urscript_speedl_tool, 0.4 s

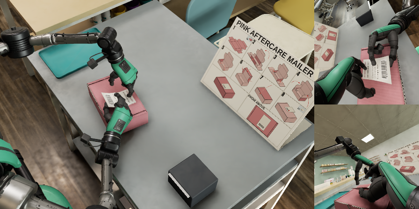R -162 964 804, -29 17 94, 70 -64 33, 22, tips 17 18 123, 15 68 125, 6 43 74, -10 40 65, -22 40 57. L -139 979 868, -25 96 15, -82 -29 50, 41, tips 15 -8 124, 15 -85 125, 6 -44 74, -10 -40 66, -21 -39 60. Base. Camera 1895, 0 78 63, 100 0 0

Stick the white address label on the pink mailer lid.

speedl(in_tool([-0.001, 0.003, 0.000, 0.00, 0.00, 0.00]), a=5) # right
rq_move(214) # right
set_thumb([-0.007, 0.015, 0.001]) # right
set_index([0.000, 0.000, 0.000]) # right
set_middle([0.000, 0.000, 0.000]) # right
set_ring([0.000, 0.000, 0.000]) # right
set_little([0.002, -0.003, 0.003]) # right
speedl(in_tool([0.000, 0.000, 0.000, 0.00, 0.00, 0.00]), a=5) # left
rq_move(137) # left
set_thumb([0.000, 0.000, 0.000]) # left
set_index([0.000, 0.000, 0.000]) # left
set_middle([0.000, 0.000, 0.000]) # left
set_ring([0.000, 0.000, 0.000]) # left
set_little([0.000, 0.000, 0.000]) # left
set_base([0.000, 0.000, 0.000])
